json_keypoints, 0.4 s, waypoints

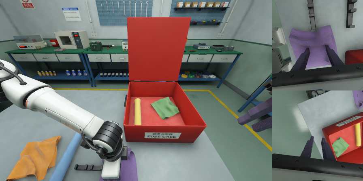R 335 -376 1052, 14 14 -98, 49 85 19, 30. L 282 76 816, 0 1 -100, 100 3 0, 61. Base. Head 0 36. Camera 157 0 1317, 81 0 -59, 0 -100 0
{"right": {"points": [317.7, -392.2, 1169.7, 322.2, -397.0, 1047.3, 346.9, -354.7, 1056.7]}, "left": {"points": [282.1, 75.3, 936.0, 322.7, 77.1, 816.0, 241.5, 74.7, 816.0]}, "base": [0.0, 0.0, 0.000], "head": [0.001, 0.630]}

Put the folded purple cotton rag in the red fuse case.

{"right": {"points": [317.9, -392.2, 1169.6, 322.4, -397.0, 1047.2, 347.0, -354.7, 1056.6]}, "left": {"points": [278.1, 72.3, 934.9, 318.7, 74.1, 814.9, 237.4, 71.7, 814.9]}, "head": [0.001, 0.632]}
